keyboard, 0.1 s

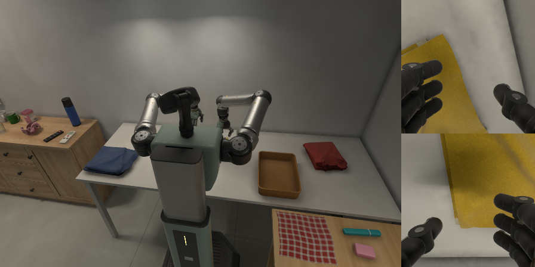R 104 991 1352, 4 98 17, -99 1 14, 54, tips 0 -37 145, 23 35 146, 0 35 147, -23 35 147. L -80 986 1510, 13 98 18, 61 -22 76, 54, tips 0 37 145, 23 -35 147, 0 -35 147, -23 -35 146. Base. Camera 1108, -4 58 81, 100 7 0

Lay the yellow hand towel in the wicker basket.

R> a6 s6 L> d4 s3 e3
